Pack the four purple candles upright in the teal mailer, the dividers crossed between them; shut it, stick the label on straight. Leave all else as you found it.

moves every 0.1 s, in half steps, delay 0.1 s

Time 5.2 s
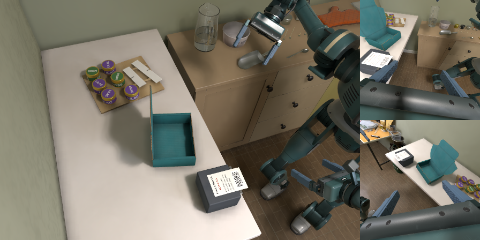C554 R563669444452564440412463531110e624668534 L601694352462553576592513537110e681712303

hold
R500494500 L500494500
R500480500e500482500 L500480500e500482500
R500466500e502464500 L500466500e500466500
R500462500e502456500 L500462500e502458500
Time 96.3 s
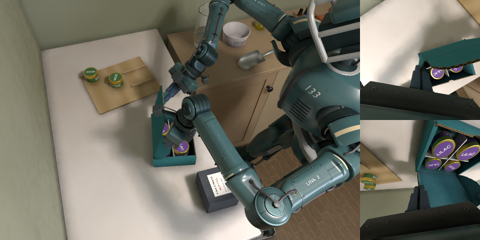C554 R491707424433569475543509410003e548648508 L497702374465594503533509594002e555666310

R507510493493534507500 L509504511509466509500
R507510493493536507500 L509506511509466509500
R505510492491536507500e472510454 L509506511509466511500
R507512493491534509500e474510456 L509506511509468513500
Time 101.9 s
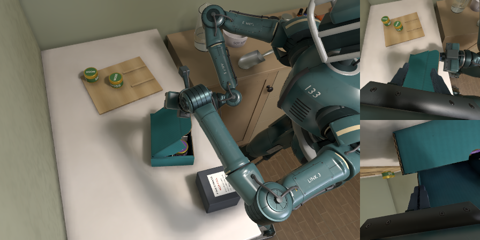C554 R500716422403522494506501400002e536665487 L502687402478580556597522506056e554662311

L498502500
hold
hold
hold
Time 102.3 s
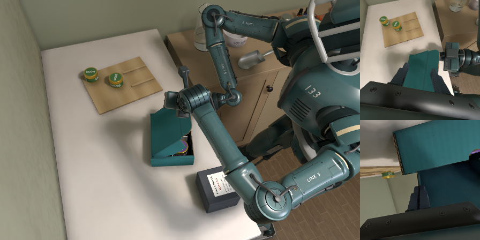C554 R500716422403522494506501400002e536665487 L502687402479580556598521506056e554662311

hold
L504506502
L508512505500498500500
L513522507500494500500
L517528507500494498500
L522532506500496498500
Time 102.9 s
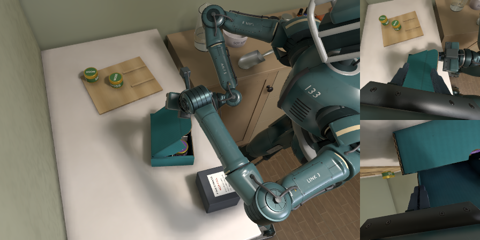C554 R500717422403522494506501400002e535665487 L504690403477580555597522508055e555663310

L522534506e507506489
L520536506
R498500500 L516538505
L512542505500500498500
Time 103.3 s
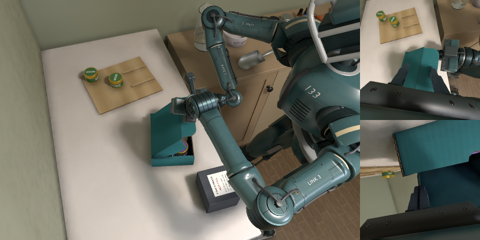C554 R500717422402520494506501400002e535666486 L507696404477580555597521510054e556665308

L504542502
L494540501
L488538501
L492526499
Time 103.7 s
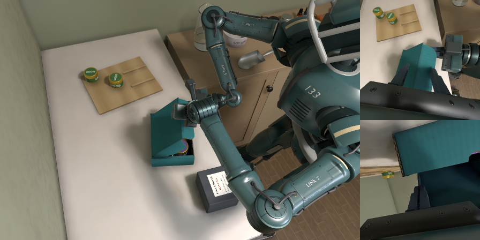C554 R501717422402520494506501400002e535666486 L507703404477580556597521510055e556668309

L500512500
L506496500
L508488501
L506490500
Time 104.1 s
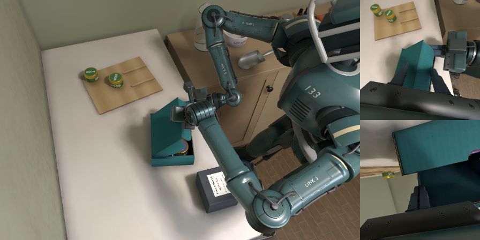C554 R500717422403522494506501400002e536665487 L508704404478580555597520510056e556668308

hold
hold
hold
R498502500502502500520
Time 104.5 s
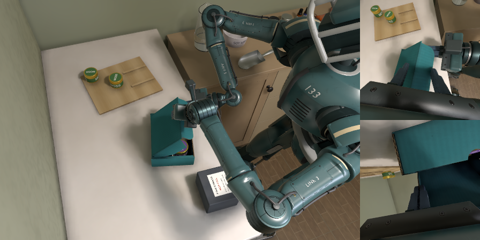C554 R500717422403522494506501400002e536665487 L508703404478580555597520510056e556668308

hold
hold
hold
hold
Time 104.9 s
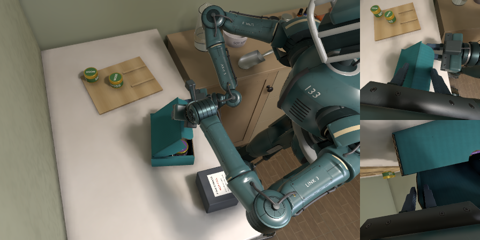C554 R500717422403522495505502400022e535665486 L508703404478580555597520510056e556668308

hold
R506498500
R518496501
R532498503502498496500
R544500506505496492500e502498498
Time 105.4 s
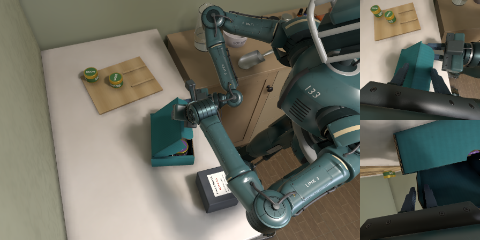C554 R503716422403522495505502400022e535666486 L508703404478580555597520510056e556668308

R546506508511494487500e502490504
R541514511518490479500e505480510
R533512515520486476500
R527506518520484474500
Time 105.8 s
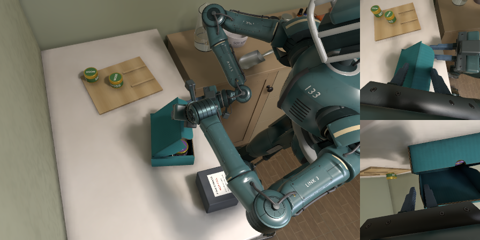C554 R512718424406534492512510401022e536661489 L508703404478580555597520510056e556668308

R514494523520484472518
R504484526520482472500
R492474527518478473500e552430573
R480466528514476473500e565436582
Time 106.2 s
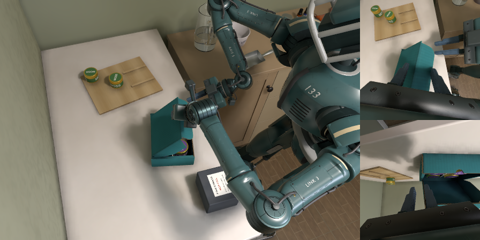C554 R514716429417554487528521406022e544649502 L508703404478580555597520510056e556668308

R466462527512474475500e571464586
R452462522508470479500
R441466515505466482500e554490555
R435474509503462484500e535500535
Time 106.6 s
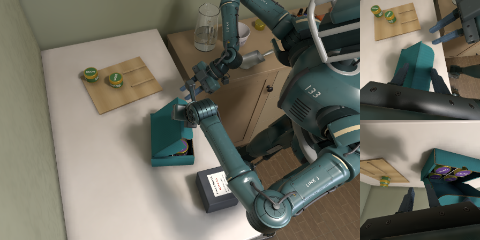C554 R506708435431568477549521416039e558643518 L508703404478580555597520510056e556668308

R434486501501462486500
R434494493499462490500e496506500
R437504485499462492500e481514488
R442516479499462492500
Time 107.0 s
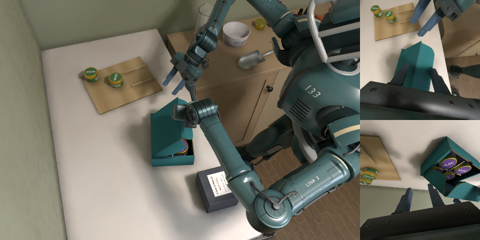C554 R492706435446574460572516432040e558645518 L508703404478580555597520510056e556668308

R444524473499462494500
R448528468499460494500
R453534464499460494500
R457540458500462494500
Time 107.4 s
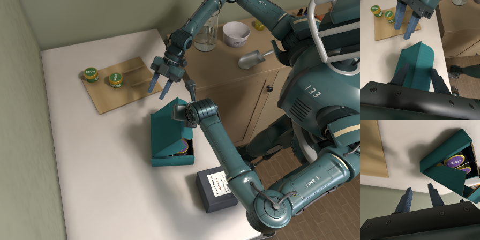C554 R480711429464576447589511455040e549653511 L508703404478580555597520510056e556668308

R462546455500462494500
R466548451501462492500
R470552451501462492500
R472554448500462494500
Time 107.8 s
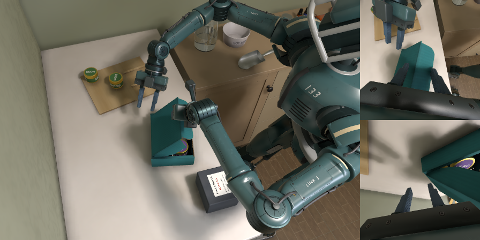C554 R473721419485578439598505481040e538666495 L508703404478580555597520510056e556668308

R480550452500468494500
R487536465500478496500
R492522479502486498500
R493512489502492500500
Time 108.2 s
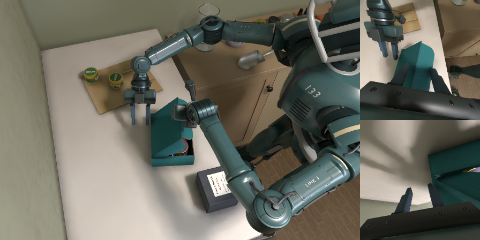C554 R470730410502578438600500502040e534674478 L508703404478580555597520510056e556668308

R497508494
R498504500500500500500
hold
hold
